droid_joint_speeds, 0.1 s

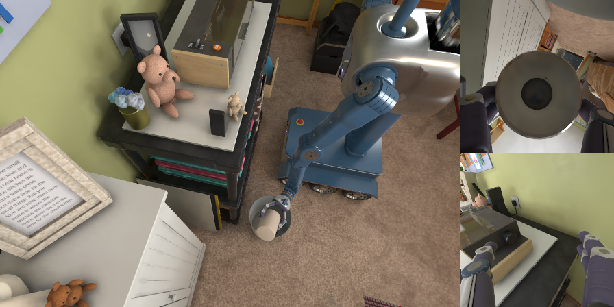R joints 166 26 82 47 -47 11, 668 -240 1120, 68 66 -33, 68 -73 -7, 126, tips 0 -75 146, 12 74 147, -12 74 147. L joints 32 13 35 60 86 -63, 312 576 360, 39 92 7, -87 39 -30, 82, tips 0 51 146, 12 -48 146, -12 -48 146. Torso joints 481. Camera 416 863 1628, 12 -42 -90, -97 -24 -2

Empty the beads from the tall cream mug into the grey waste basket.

[0.00, 0.00, 0.00, 0.00, 0.00, 0.00, 0.00, 0.000, 0.000, 0.000, 0.000, 0.000, 0.000, 0.000, 0.000, 0.000, 0.11, 0.01, 0.18, -0.04, -0.01, 0.05, 0.47, 0.000, 0.000, 0.000, 0.000, 0.000, 0.000, 0.000, 0.000, 0.000, 0.000]
